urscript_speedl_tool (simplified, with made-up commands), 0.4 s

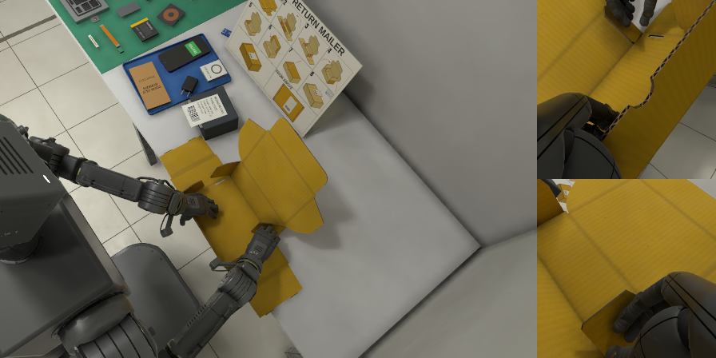R 102 1135 276, 20 90 38, 44 -43 79, 12, tips 12 27 105, 18 51 105, 3 52 106, -10 52 102, -23 54 92. L -75 1166 330, -2 100 -9, -96 -5 -28, 77, tips 14 3 104, 18 -86 105, 3 -87 105, -11 -87 102, -24 -85 87. Base. Camera 1934, 10 93 36, 99 -11 0

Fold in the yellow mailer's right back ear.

right: speedl(in_tool([0.026, 0.035, 0.047, -0.01, -0.15, 0.28]), a=5)
right: rq_move(216)
right: set_thumb([0.000, 0.000, 0.000])
right: set_index([0.000, 0.000, 0.000])
right: set_middle([0.000, 0.000, 0.000])
right: set_ring([0.000, 0.000, 0.000])
right: set_little([0.000, 0.000, 0.000])
left: speedl(in_tool([-0.001, 0.001, 0.000, 0.00, 0.00, 0.00]), a=5)
left: rq_move(11)
left: set_thumb([0.000, 0.000, 0.000])
left: set_index([0.000, 0.000, 0.000])
left: set_middle([0.000, 0.000, 0.000])
left: set_ring([0.000, 0.000, 0.000])
left: set_little([0.000, 0.000, 0.000])
set_base([0.000, 0.000, 0.000])
